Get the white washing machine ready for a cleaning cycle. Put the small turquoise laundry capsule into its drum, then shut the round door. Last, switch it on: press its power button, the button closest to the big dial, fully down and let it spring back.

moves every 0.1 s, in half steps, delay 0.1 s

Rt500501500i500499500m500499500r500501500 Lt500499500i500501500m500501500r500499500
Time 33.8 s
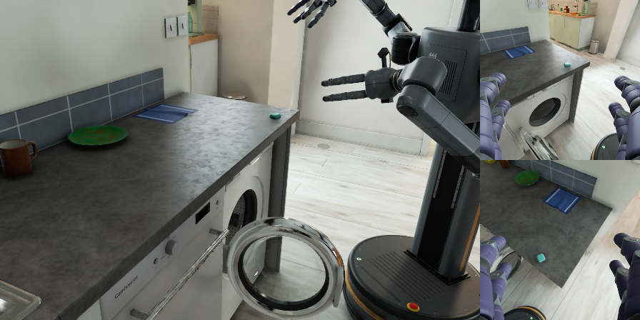C524 R561539700429569485480500598151t522413676i522587676m478587676r478413676e683552756 L583576555457533584589502545151t522588676i522412676m478412676r478588676e691623504

R483504487496494499500t500509500i500491500m500491500r500509500 L496510499500492500500t500491500i500509500m500509500r500491500
R458508467490486497500t500512500i500488500m500488500r500512500 L488524499499482502500t500488500i500512500m500512500r500488500
R436514448485480495500t500510500i500489500m500489500r500511500 L478536498501474502500t500489500i500511500m500511500r500489500
R423520436483476495500t500507499i500489499m500489499r500510499 L470542497501468502500t500493500i500511500m500511500r500489500
R420526431480476496500t500505500i500489500m500489500r500511500 L466542494499464502500t500495500i500511500m500511500r500489500
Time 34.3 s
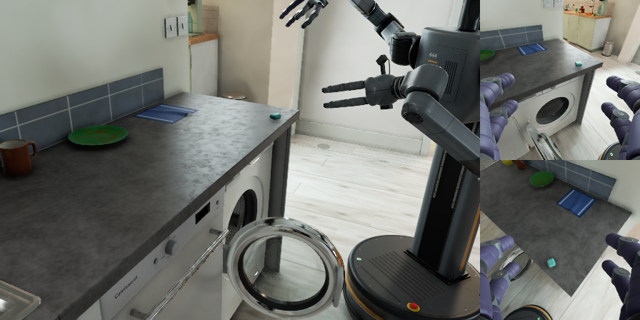C524 R548542689435569469466510594126t522426676i522572676m478572676r478428676e668551758 L578583554442532575580503560126t522573676i522427676m478427676r478573676e699628506

R425526430476480497500t500505500i500489500m500489500r500511500 L465540490500464500500t500495500i500511500m500511500r500489500
R427526430474482496500t500507500i500488500m500488500r500512500 L466536488502466499500t500494500i500511500m500511500r500489500
R427528430473484498500t500508500i500489500m500489500r500511500 L462534487503464497500t500493500i500511500m500511500r500489500e517514513
R425532430473486500500t500509500i500488500m500488500r500511500 L457532483504464495500t500492500i500511500m500511500r500489500
R427534430471488500500t500509500i500488500m500488500r500512500 L456526481504466493500t500491500i500512500m500512500r500488500
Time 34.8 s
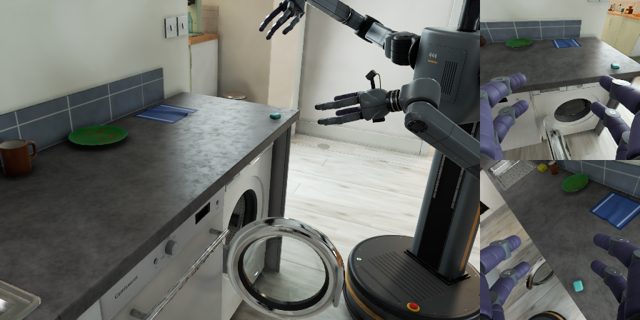C524 R528550669445561443452533581097t522438676i522554676m478554676r478446676e646555757 L566593550421533552555500584099t522563676i522445676m478445676r478555676e706631509

R427536430467492499500t500509500i500489500m500489500r500512500 L457520477503466490500t500491500i500512500m500512500r500488500
R427536430465496498500t500509500i500495500m500495500r500505500 L455518474503466488500t500491500i500512500m500512500r500488500
R426536434465502498500t500509500i500496500m500496500r500504500 L454514472506466487500t500491500i500512500m500512500r500488500e465496504
R424538440465506500500t500511500 L453510469506468485500t500490500i500505500m500505500r500495500e454496507
R424538446463510499500t500508499i500485498m500485498r500515498 L454504466507470483500t500488500i500505500m500505500r500495500e445490503
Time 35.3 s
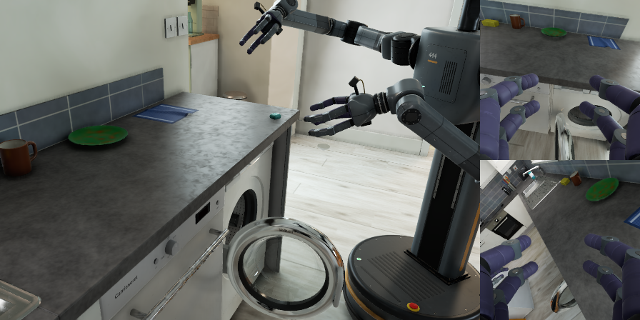C524 R507560649448541425451558565071t522453676i522544676m478544676r478456676e630559752 L553598542413541527526491596067t522548676i522462676m478462676r478538676e698630510

R424536455463514497500t500503500i500499500m500499500r500501500 L455498462510470482500t500488500i500504500m500504500r500496500e441484501
R427534464465518498500t500501500 L458496460510472480500t500497499i500508499m500508499r500492499e437480500
R433536474470524497500 L460492459511474478500t500486497i500523494m500523494r500477494e434474499
R437534481472526496500 L462488458511474478500t500494499i500506499m500506499r500494499e432468499
R440532491473528494500 L465482456513476479500t500499500i500493501m500493501r500507501e434464499
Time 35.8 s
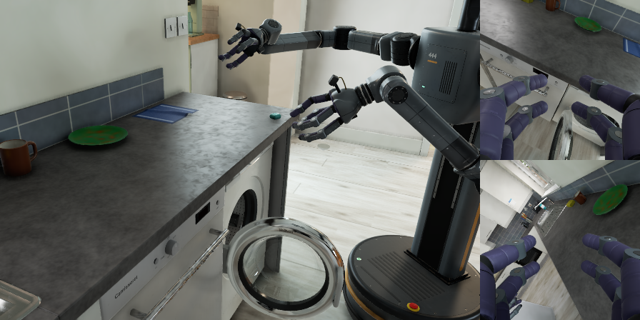C524 R487569640437520425463577552066t522457676i522542676m478542676r478458676e618564746 L541598530417555509497479598033t522531674i522478673m478478673r478522673e680624510

R453528497479526494500 L475486465510482482500t500504502i500487503m500487503r500513503e450468500
R473520500487518494500 L489492482505490491500
R484510504492514498500 L497494491501496496500
R486508504494512498500 L498496493501496496500
R485510502493510496500 L496496493503496497500
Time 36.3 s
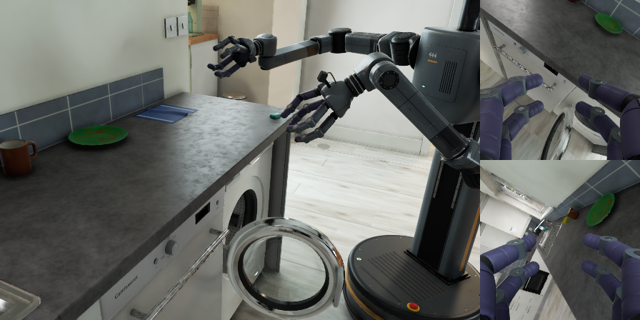C524 R478575640426515434475585546066t522457676i522542676m478542676r478458676e615566744 L537595524422563505485474595050t522535676i522466676m478466676r478534676e672618510

R483510501493510496500 L493498494503498497500
R479518506492516493500 L495498494501498496500
R474528511488524490500e491530489
R471538514487530486500
R471548521489534482500
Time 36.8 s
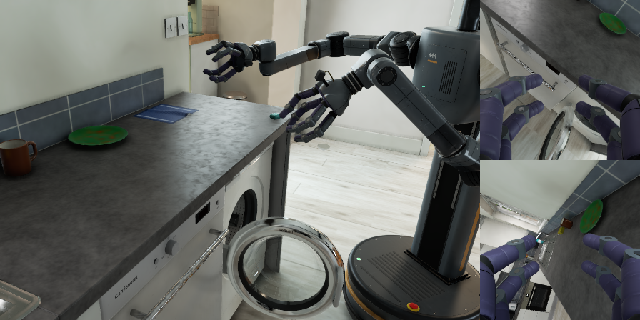C524 R471582643417516446491591541066t522457676i522542676m478542676r478457676e612572742 L537595523424565504483474595050t522535676i522466676m478466676r478534676e671617509

R479542521489532480500
R489544522492530479500
R500544521494530477500
R508548521497530476500
R517546522500528473500
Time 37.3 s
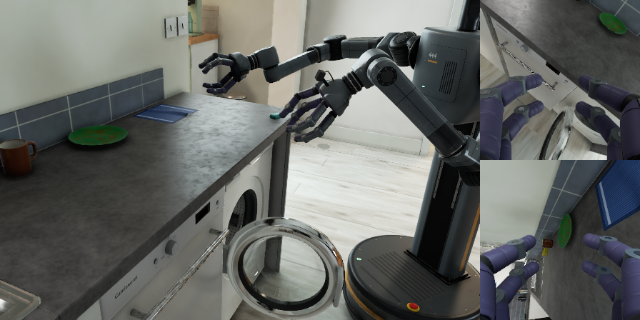C524 R469595650410531470521592533066t522457676i522542676m478542676r478457676e610574740 L537595523424565504483474595050t522535676i522466676m478466676r478534676e671617509

R525544520502524471500
R537544517503522470500
R547542518505522468500
R556538515507520469500
R565534513508516467500
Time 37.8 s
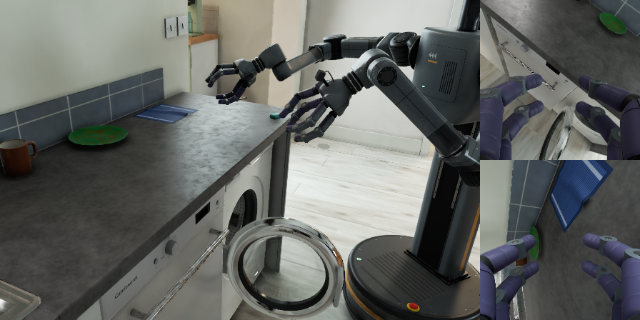C524 R480608655418556489552581528066t522457676i522542676m478542676r478457676e610573740 L537595523424565504483474595050t522535676i522466676m478466676r478534676e671617509

R573528513508514465500
R581522514511512464500
R590518512513510464500
R597512512515508465500
R600506513517504465500
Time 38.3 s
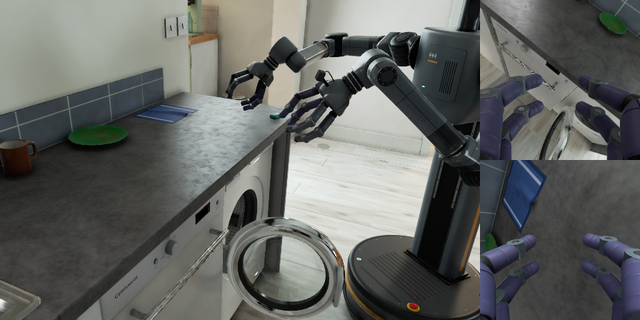C524 R504616660440580504577557528066t522457676i522542676m478542676r478457676e611570741 L537595523424565504483474595050t522535676i522466676m478466676r478534676e671617509

R602500515516502467500
R603494518516500467500
R603490520517500470500
R590488518516498473500
R573488515515498477500
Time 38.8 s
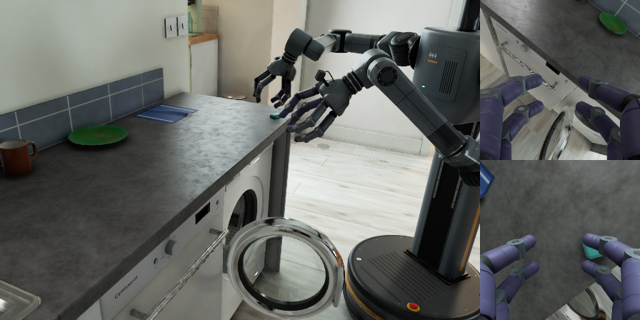C524 R533615665464592517589529535066t522457676i522542676m478542676r478457676e615566744 L537595523424565504483474595050t522535676i522466676m478466676r478534676e671617509

R547492512509498484500
R519496506504500493500
hold
hold
hold
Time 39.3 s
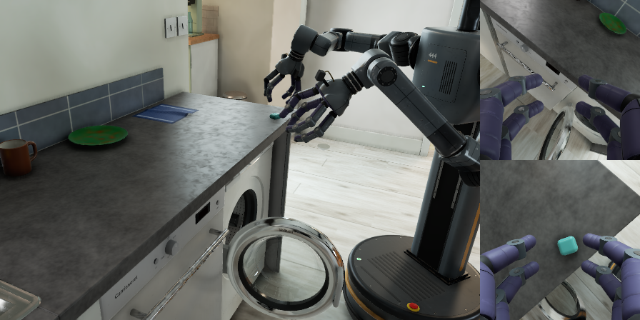C524 R540614667470593521591521537066t522457676i522542676m478542676r478457676e616565745 L537595523424565504483474595050t522535676i522466676m478466676r478534676e671617509

hold
R497514503504490495500t500504500i500496500m500496500r500504500
R493530508510480488500t500505500i500495500m500495500r500505500
R490540512515474486500t500501500i500499500m500499500r500501500
R490544514515474486500t500508499i500488498m500488498r500512498
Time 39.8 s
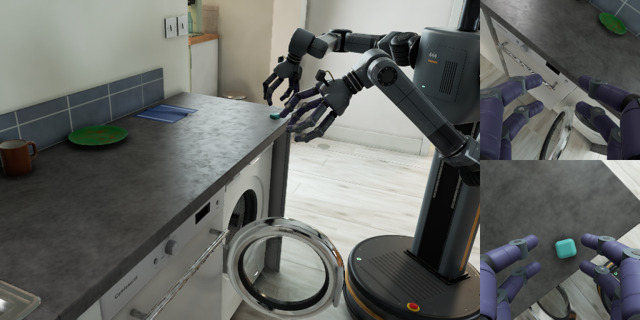C524 R538620668474594524586511549059t522461676i522539676m478539676r478461676e614567743 L537595523424565504483474595050t522535676i522466676m478466676r478534676e671617509

R490544514512478489500t500501500i500498500m500498500r500502500
R492542512509482492500t500508499i500488498m500488498r500512498
R493540510507488496500t500498501i500504501m500504501r500496501
R493534508505492497500
R496520505
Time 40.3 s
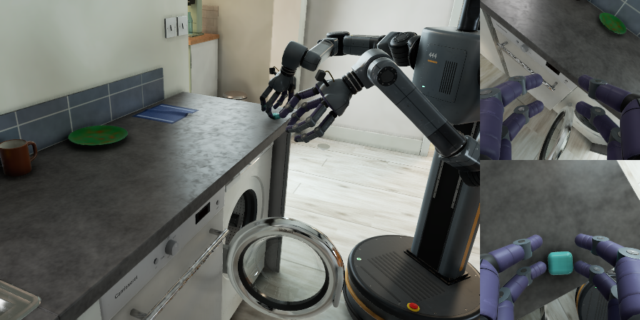C524 R536631671478593528578500562051t522464676i522535676m478535676r478465676e613570742 L537595523424565504483474595050t522535676i522466676m478466676r478534676e671617509

R499506502
Rm500502500r500498500
Rr500498500
Rt500505500i500495500m500496500r500504500
R500502500t500512499i500488499m500489500r500511500
Rt500505499i500494499m500494499r500506499
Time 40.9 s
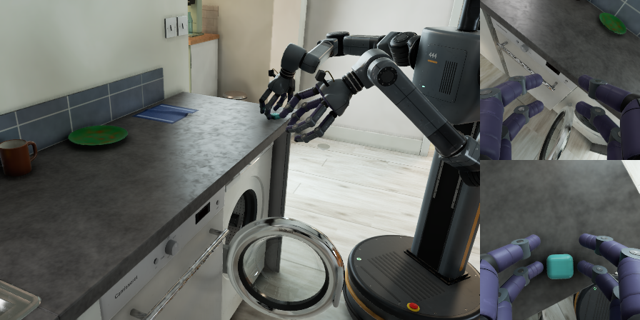C524 R536631672477593528578500563049t522466676i522534676m478535676r478465676e613570742 L537595523424565504483474595050t522535676i522466676m478466676r478534676e671617509

Rt500509498i500486497m500486497r500514497
Rt500513496i500480494m500479494r500521494
Rt500514496i500481494m500479494r500521494
Rt500508497i500489496
Rt500502499i500497499
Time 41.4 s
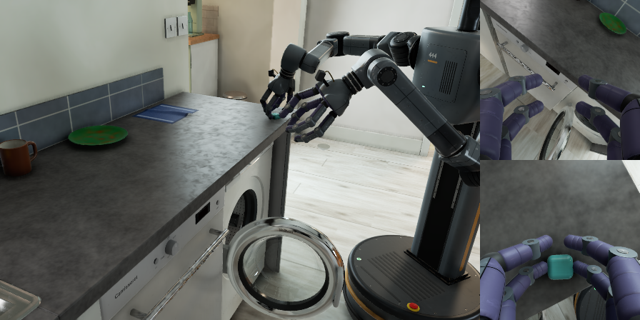C524 R536632672478593528578500563007t522484672i522510670m478526675r478474675e613570742 L537595523424565504483474595050t522535676i522466676m478466676r478534676e671617509

Rt500490504i500515506m500499501r500501501
Rm500500502r500501502
hold
Rt500498501m500499501
Ri500502501
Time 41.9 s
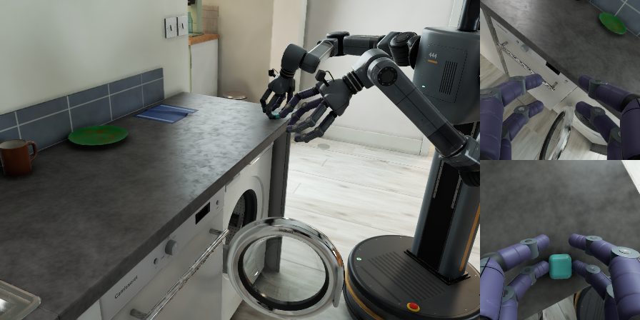C524 R536631672477593528578500563028t522476675i522523675m478526676r478474677e613570742 L537595523424565504483474595050t522535676i522466676m478466676r478534676e671617509

R500500500m500498500r500502500 Lt500495500i500504500m500504500r500496500
R503478497497500503500 Lt500487500i500512500m500512500r500488500
R506450493495500509500m500497499r500503499 Lt500487500i500512500m500512500r500488500
R509432490495498511500m500496499r500504499 Lt500487500i500512500m500512500r500488500
R514436481493496510500 Lt500494500i500506500m500506500r500494500
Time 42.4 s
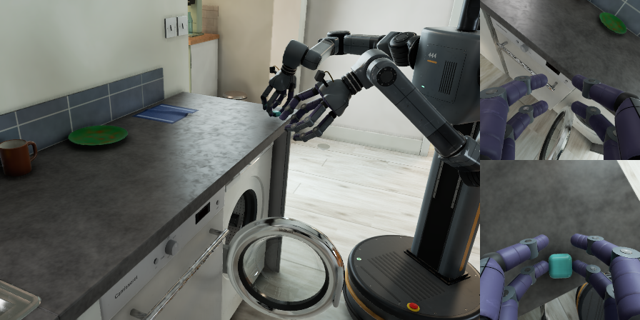C524 R537624671473593525578505563030t522475676i522525676m478527677r478473677e615567744 L536595523424565504483474595026t522522676i522476676m478476676r478524676e671617509

R519462456493494508500r500505498 Lt500496500i500506500m500506500r500494500
R525494428496492505500m500495498 Lt500496499i500504499m500504499r500496499
R529518415499490504500e459526469 Lt500491496i500512495m500512495r500488495
R532532413499490504500m500494498r500505498 Lt500500499i500502500m500502500r500498500
R534536414497492503500m500494498r500506498 Lt500503501
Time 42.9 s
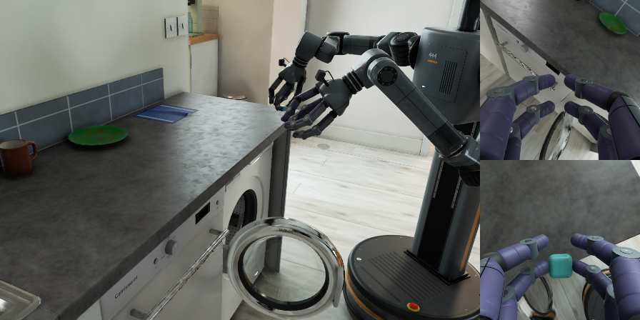C524 R543620654466592519572513568030t522475676i522525676m478527676r478473676e608571739 L536595523424565504483474595003t522511674i522488674m478488674r478512674e671617509

R536542419497492503500
R536548421497490503500m500493498
R535550425497490503500
R531544438498492506500r500507498
R524534453498494506500m500493498
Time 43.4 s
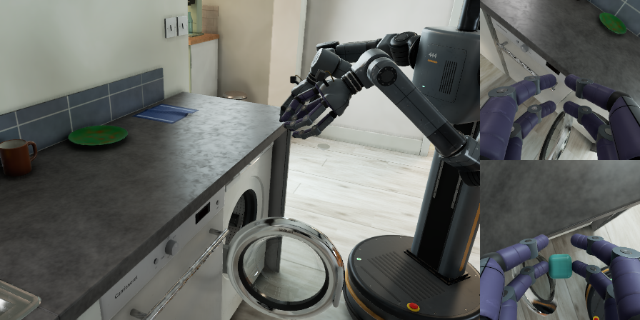C524 R552632632461591515566516573030t522475676i522525676m478526676r478474676e599583727 L536595523424565504483474595011t522515676i522485676m478485676r478515676e671617509

R514520475498496501500
Rm500492498r500507498
hold
Rm500492498r500508498
Rm500492498
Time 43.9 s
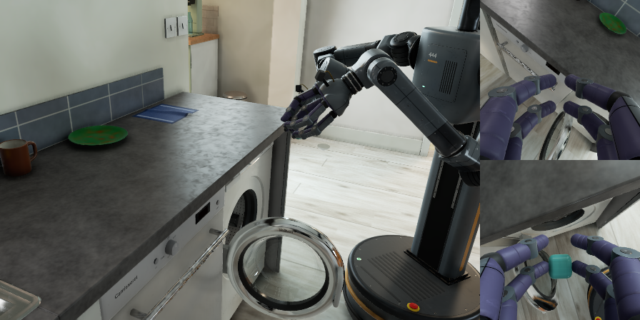C524 R554636627460591513564518575030t522475676i522525676m478526676r478474676e598585725 L537595523424565504483474595011t522515676i522485676m478485676r478515676e671617509

R500502500 L500502500
R500508500e499502502 L500506500e499510502
R500514500m500491498r500508498e498510501 L500514500e499518502
R500520500r500509498e500520500 L500522500e500524500
R502526501e500528500 L500526500e500528500
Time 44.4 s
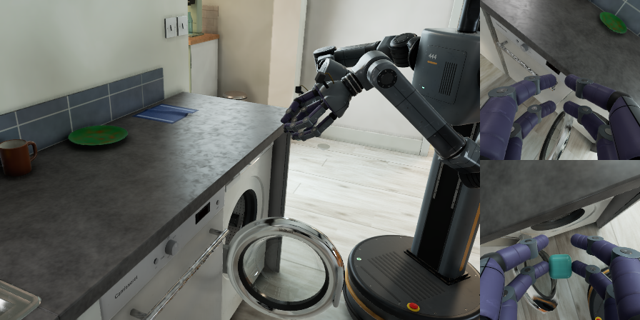C524 R554639627460591513564518575030t522475676i522525676m478525676r478474676e598587725 L537598523424565504483473595011t522515676i522485676m478485676r478515676e671620510

R502532501e500534500 L500532500e500534500
R500538500e500538500 L500538500e500538500
R500544500e500540500 L500544500e502542499
R500550500e500542500 L500548500e504544499
R500548500r500509497e502544501 L500548500e504544499
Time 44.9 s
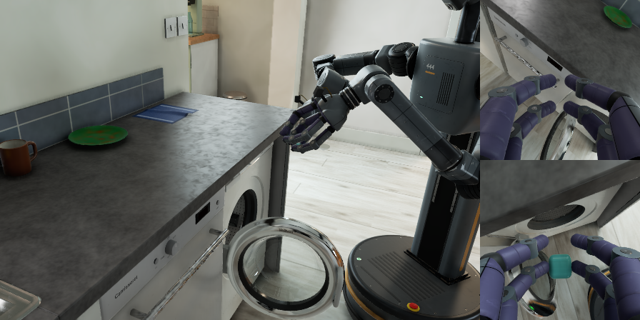C524 R555649627460591513564518575030t522475676i522525676m478525676r478475676e598598725 L536608523424565504483474595011t522515676i522485676m478485676r478515676e671631510

R500544500e500542500 L500544500e504544501
R500538500e500540500 L502540501e502542501
R500538500m500491497e500540500 L502538501e500540500
R502538501e500540500 L500538500e500540500
R502540501e500540500 L500540500e500540500
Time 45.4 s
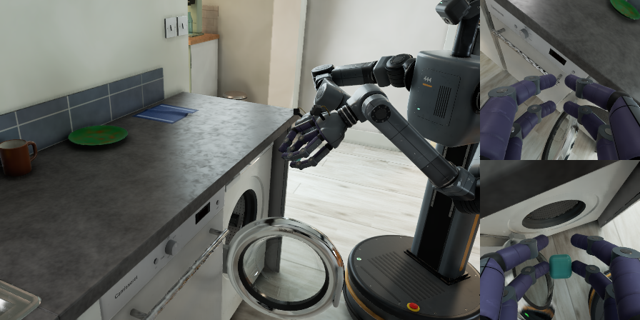C524 R554661627460591513564518575030t522475676i522525676m478525676r478475676e598609726 L537620523424565504483474595011t522515676i522485676m478485676r478515676e671643510

R500538500m500491497e500538500 L500538500e500540500
R500540500e500540500 L500540500e500540500
R500538500e500540500 L500538500e500540500
R500540500r500509498e500540500 L500540500e502540501
R500536500e500538500 L500536500e500538500
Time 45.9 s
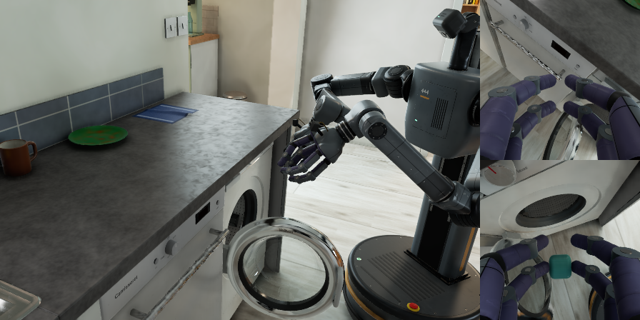C524 R554673627460591513564518575030t522475676i522525676m478525676r478475676e598620726 L536632523424565504483474595011t522515676i522485676m478485676r478515676e671654510

R500538500e500538500 L500538500e501540498
R500538500e500540500 L500540500e500542500
R500540500m500491498e500540500 L500540500e500542500
R501542498r500510497e500542500 L500540500e502542501
R500540500e500540500 L502540501e502540499
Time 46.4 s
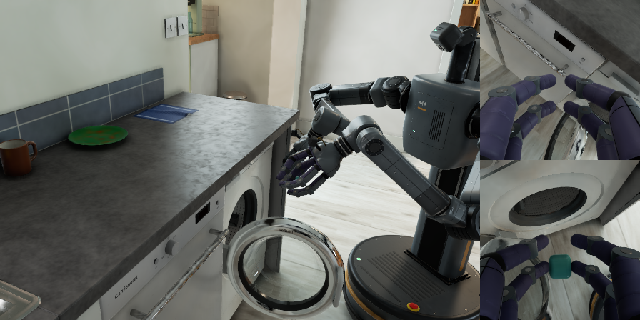C524 R554684627460591513564518575030t522475676i522525676m478525676r478475676e598631725 L536643523424565504483473595011t522515676i522485676m478485676r478515676e671665510

R500538500e500540500 L502540501e502540499
R502538501e500540500 L500538500e500540500
R502538501e500540500 L500538500e500540500
R500540500e500540500 L500540500e500540500
R500540500e500540500 L500540500e500540500
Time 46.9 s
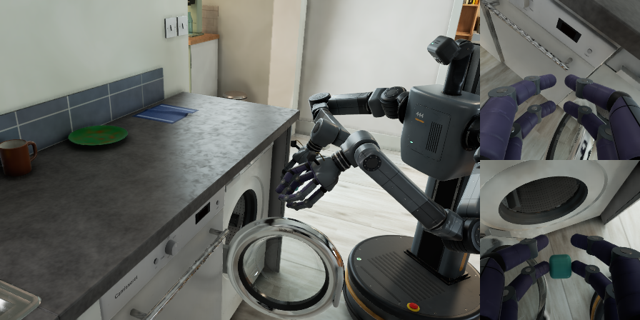C524 R555695627460591513564518575030t522475676i522525676m478525676r478475676e598642726 L537654523424565504483474595011t522515676i522485676m478485676r478515676e671676510

R500538500e500540500 L500538500e500540500
R500540500e500540500 L500540500e500540500
R500540500m500490497e500540500 L500538500e500540500
R500540500e500540500 L500540500e500540500
R500540500e500540500 L500540500e502542501
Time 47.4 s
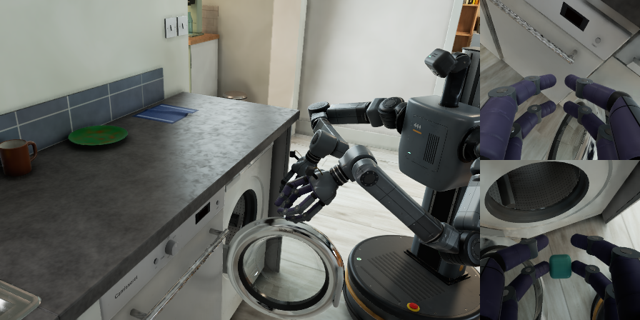C524 R554706627460591513564518575030t522475676i522525676m478525676r478475676e598654725 L536665523424565504483474595011t522515676i522485676m478485676r478515676e671687510

R502538501e500538500 L500538500e500540500
R500536500e500538500 L500536500e500540500
R500540500e500540500 L500540500e502540501
R500540500e500540500 L500540500e502540499
R500538500e500540500 L500540500e501540498
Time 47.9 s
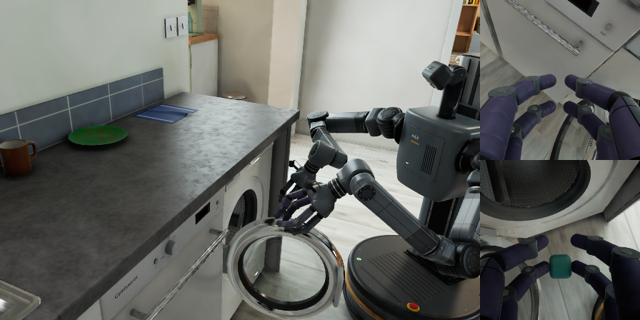C524 R555717627460591513564518575030t522475676i522525676m478525676r478475676e598665726 L536676523424565504483474595011t522515676i522485676m478485676r478515676e671698510

R500540500e500540500 L502540501e500542500
R500540500e500540500 L500540500e500542500
R500540500e500542500 L500540500e500542500
R500540500e500542500 L500540500e500542500
R502538501e500540500 L500536500e500540500
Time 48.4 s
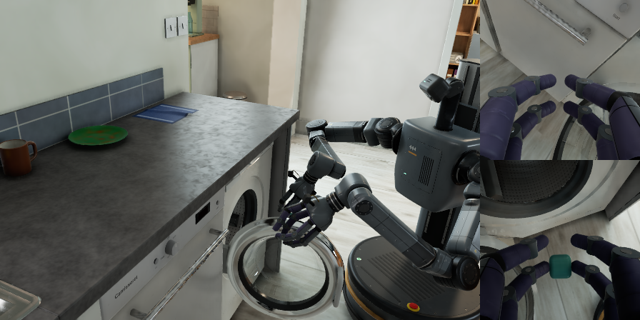C524 R554728627460591513564518575030t522475676i522525676m478525676r478475676e598676726 L537687523424565504483474595011t522515676i522485676m478485676r478515676e671710510

R502532501e500538500 L500530500e498536499
R500524500e498532499 L500524500e496532499
R500518500e498524499 L500520500e498524499
R500512500r500510496e500514500 L500514500e500514500
Rm500490496
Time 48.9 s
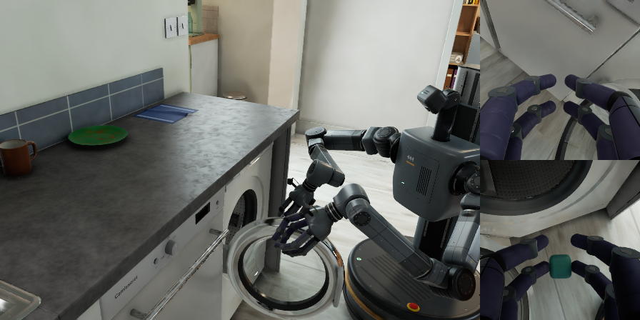C524 R555736627460591513564518575030t522475676i522525676m478525676r478475676e598684726 L536695523424565504483474595011t522515676i522485676m478485676r478515676e670717510

hold
R500502500
Rm500490497r500509497
hold
Rr500509498
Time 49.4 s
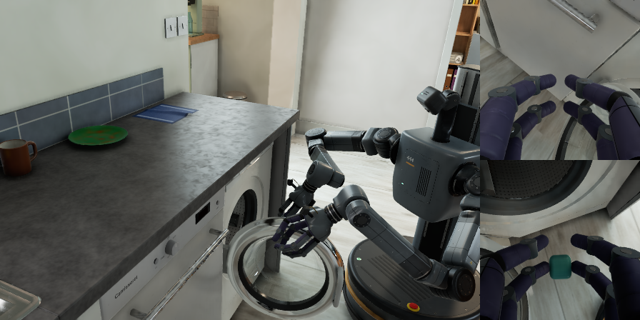C524 R555736627460591513564518575030t522475676i522525676m478525675r478475675e598684726 L536695523424565504483474595011t522515676i522485676m478485676r478515676e670717510

R478510504503502503500
R449526512507504506500m500490498
R427540516508506507500
R414546514510508509500
R411552513511506512500
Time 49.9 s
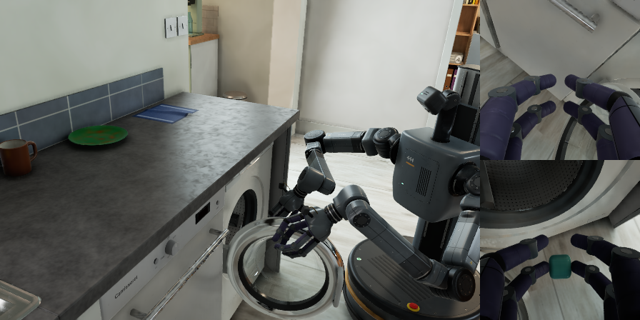C524 R540744630456587521567516573030t522475676i522525676m478525676r478475676e596687721 L536695523424565504483474595011t522515676i522485676m478485676r478515676e670717510

R409554513513504514500
R409554513513504514500r500510498
R409554513513504512500
R410552515511502512500m500491497
R409552517509502513500
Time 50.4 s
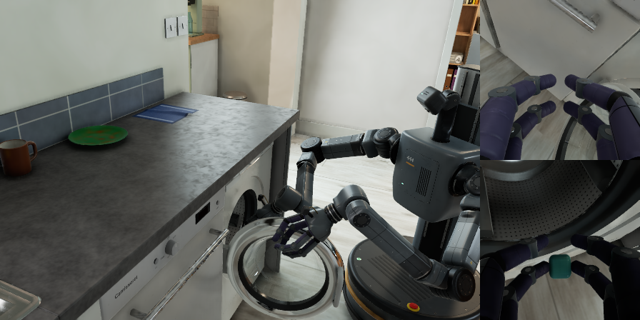C524 R514758635449579533568514572030t522475676i522525676m478525676r478475676e592693711 L536695523424565504483474595011t522515676i522485676m478485676r478515676e670717510

R408550521509502513500
R408550523507500511500r500510497
R409548527506498508500
R410546530504498507500
R411546532502498507500
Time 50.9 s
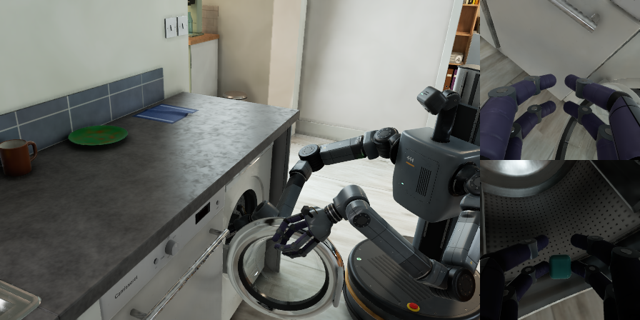C524 R488772642443572539568514572030t522475676i522525676m478525676r478475676e588698700 L536695523424565504483474595011t522515676i522485676m478485676r478515676e670717510

R412548537498498506500
R415552540495496503500
R419556541492496500500r500511497
R435558535487494496500r500511496
R454560528483494495500m500492498
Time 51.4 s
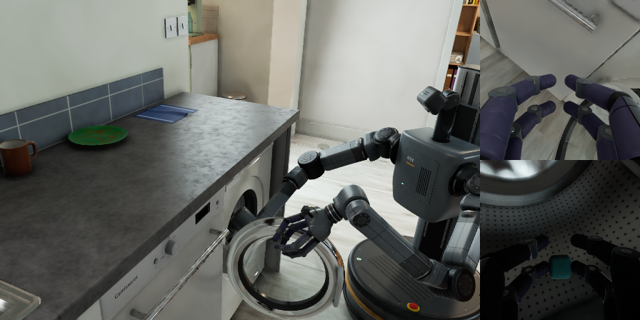C524 R467787652443574535566517573030t522475676i522525676m478525676r478475676e587702689 L536695523424565504483474595011t522515676i522485676m478485676r478515676e670717510

R473552519485496495500
R489542507490498497500
R498534501
R500530500m500490497r500509497
R500520500
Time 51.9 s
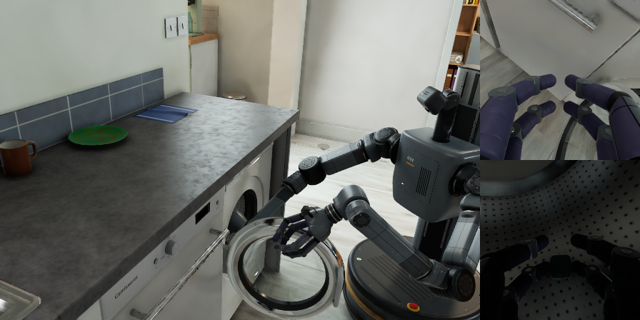C524 R463799655444578528566521572030t522475676i522525676m478526676r478476675e588706683 L536695523424565504483474595011t522515676i522485676m478485676r478515676e671717510

R500508500
hold
hold
Rt500498500i500502499m500492497r500507497
Rt500489500i500510500m500502498r500497498
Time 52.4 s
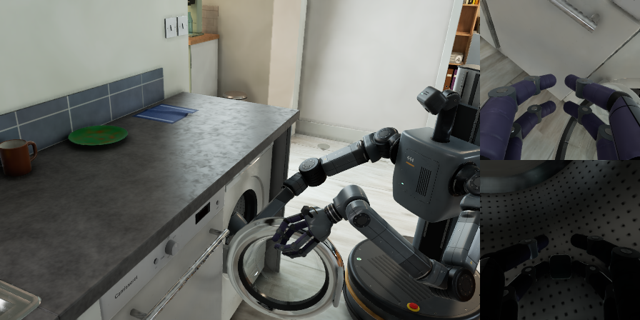C524 R463800655444578528566521572031t522475676i522525676m478525676r478475675e588706682 L536695523424565504483474595011t522515676i522485676m478485676r478515676e670717510

Rt500489500i500511500m500505498r500494498
R500498500t500492500m500507499r500493499
Rm500508500r500492501
Rm500507501r500494502
Rm500504502r500496502
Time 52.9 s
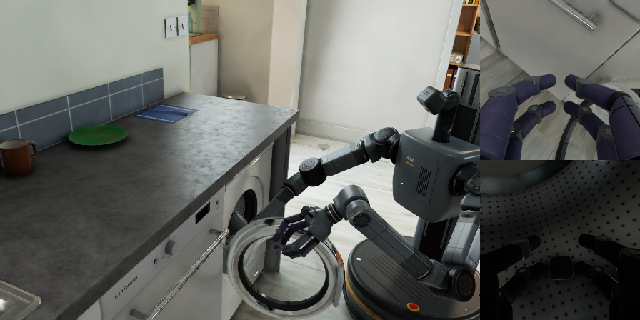C524 R463800655444578528566521572053t522464676i522536676m478534674r478466675e588706682 L536695523424565504483474595011t522515676i522485676m478485676r478515676e671717510

Rr500498501
Rm500501501
hold
R500498500
R501478498
R503452497502500501500
R516432488509502505500e492472539
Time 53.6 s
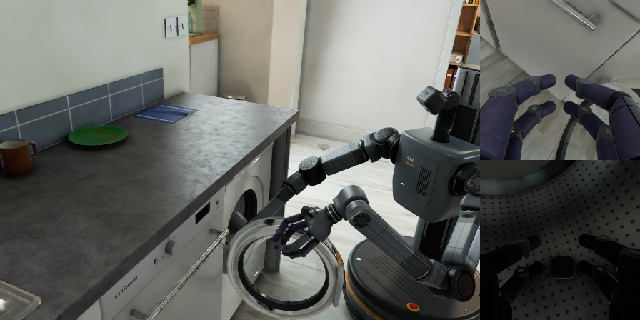C524 R463795654444578528565521573053t522464676i522536676m478536676r478464676e587704686 L536695523424565504483474595011t522515676i522485676m478485676r478515676e671717510

R536426477516504509500
R559434469517504511500
R577446471517504511500
R591458475514502510500
R597466481509498511500
